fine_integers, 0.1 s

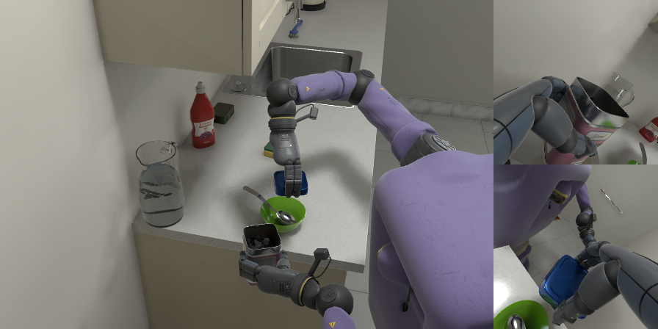R 370 -306 201, -1 0 -100, 3 100 0, 76, tips 17 -4 106, 26 87 107, 7 87 107. L 451 -140 120, 12 -95 -27, -99 -12 1, 67, tips 16 0 106, 26 -83 106, 7 -83 106. Camera 551 641 929, -7 -81 -58, -100 8 0
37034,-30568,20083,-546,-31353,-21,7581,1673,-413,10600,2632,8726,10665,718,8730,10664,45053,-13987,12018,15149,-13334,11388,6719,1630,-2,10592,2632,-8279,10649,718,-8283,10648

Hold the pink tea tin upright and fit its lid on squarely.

39610,-26658,21379,64,-31379,-33,6104,1765,2868,10610,2632,6198,10559,718,7364,10754,45031,-13990,12065,15140,-13334,11391,5276,1876,-3364,10300,2632,-5589,10341,718,-6792,10640
